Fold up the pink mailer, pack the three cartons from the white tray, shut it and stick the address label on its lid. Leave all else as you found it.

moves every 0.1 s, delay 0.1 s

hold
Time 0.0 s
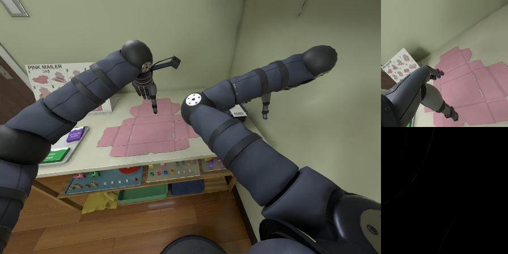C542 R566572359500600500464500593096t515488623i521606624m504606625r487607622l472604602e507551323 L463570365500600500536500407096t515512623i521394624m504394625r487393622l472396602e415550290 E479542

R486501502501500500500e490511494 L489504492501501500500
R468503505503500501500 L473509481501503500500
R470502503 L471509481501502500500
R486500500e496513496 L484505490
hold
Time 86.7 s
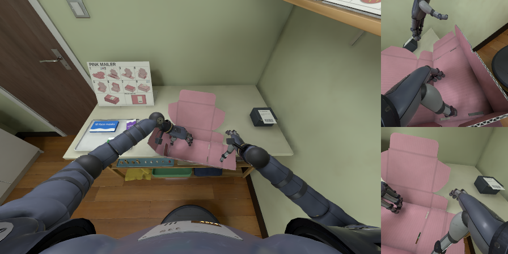C552 R544645330457588518535498594096t515465608i521629608m504629609r488630605l469624584e613614241 L489662345499600500400499501088t515505624i521402626m504402625r488401621l472402606e414607289 E500552

R499512481502510501500 L509502499500511500500
R499516489502507500500 L505509500500507500500
R499519497502504500500t500499499i500500499m500501499r500501499e492504488 L501516500t500504500i500496500m500497500r500497500l500497498
R499519504502501501500e496502496 L500512499
R500516510 Lm499494501
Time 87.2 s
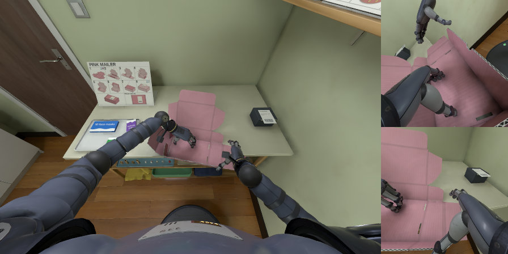C552 R543652323459587529550495586096t515464607i521629608m504630609r488631605l469625584e606619229 L493664346500600500401500517089t515506624i521400626m505403624r488400621l472401605e420607293 E500552

R503510521501499502500 Lr500499500
R505506530502498504500 Lm499493502
R505507534502497504500 Lm499491502
R503507533502496503500 Lm499490501
R499505527502493503500t497501501 Lt501502500m499489501
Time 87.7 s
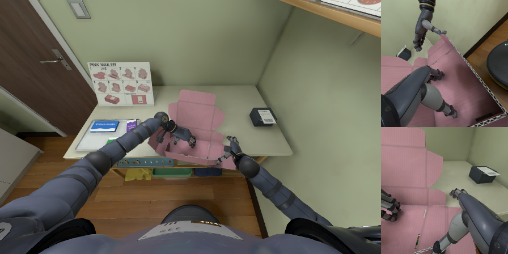C552 R545656334453583529547496588096t517463606i521629607m504630608r487631604l469625584e607619236 L493664346502600501401502516092t514507624i521398625m504403625r488398621l473402606e420607293 E500552

R495503519501490504500
R492502511500487505500e516485521 Lt501503499m499489500
R490501507500484505500 L500510499m498488500
R489502506500483505500 Lm498487500
R489502505499485504500
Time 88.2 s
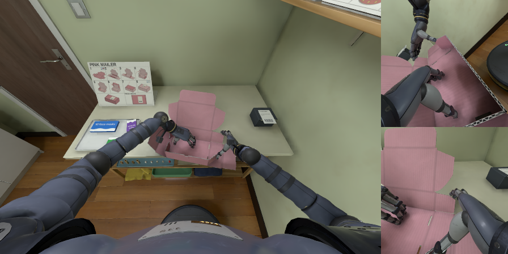C552 R541658342441579518527499596096t514464606i521629607m504630608r487631604l469625584e613613248 L493664346502600501401502516093t515508624i521398625m505401625r488398621l473402606e420607293 E500552

R494501504499491503500 Lm498487500
Lm498487499
Lm498487499
Rt501500500
Lt500499500
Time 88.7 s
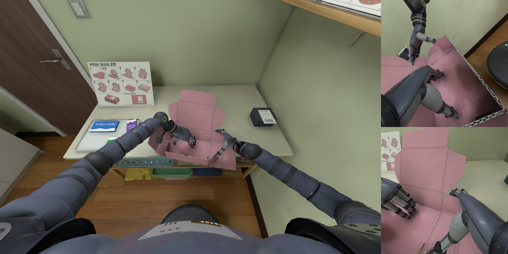C552 R537658343436576508513500599096t514464606i521629607m504630608r487631604l469625584e617608255 L493664346502600500401502516096t515510624i521398625m503394625r488398621l473402605e420607293 E500552

R500501501 Lt500497501i500499499m500496500
Rt501500499 Lt500492502i500501500m501502501
R500502502 Lt500488503i500503501m501505501
Rt501500500 Lt500487503i500503501m501506501
Lt500486503
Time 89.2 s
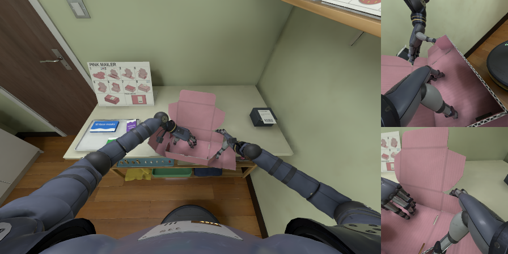C552 R537658343436576508513500599096t515463605i521629607m504630608r487631604l469625584e617608255 L493665346502600500401502516096t515508624i521400626m503392624r488398621l473402605e420607293 E500552

Li500503501
Lt500486503m500506502
R498500498t500502502i500499501m500499501r500498502l501499502 Lt500486502i500504501
R496499493t499505504i500497502m500498501 Lt500486502
R495499488t500509507i500495504m500497502r500494505l501496505 Lt500486502i500504501
